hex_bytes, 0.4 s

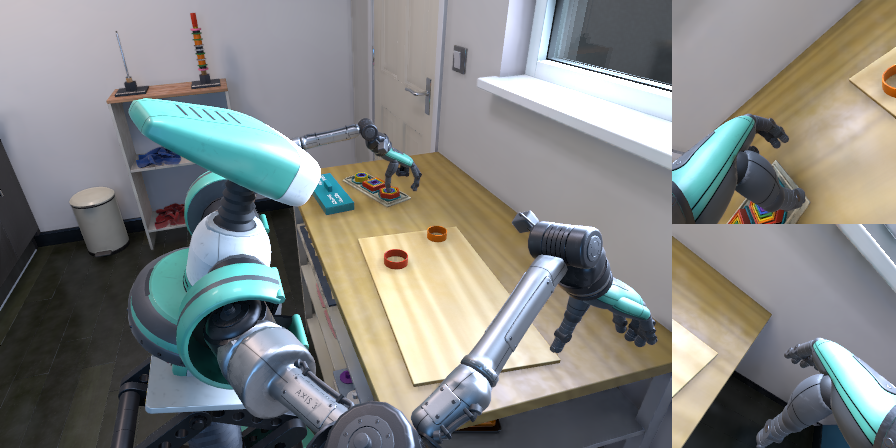R 359 502 505, 0 100 0, 97 0 25, 96, tips 15 -12 123, 21 106 124, 4 106 125, -13 107 122, -28 104 102. L 177 622 1299, 0 100 -2, -98 -1 -18, 66, tips 15 -6 124, 24 -87 125, 6 -87 125, -10 -40 65, -22 -39 59. Base. Camera 696, -2 50 87, 100 5 0

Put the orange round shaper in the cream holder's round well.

800800800800800800000800800800800800800800800800800800800800800800C5574F8247F77E965C5668027EB8008008008008008008007FE8018147FB801818800800800
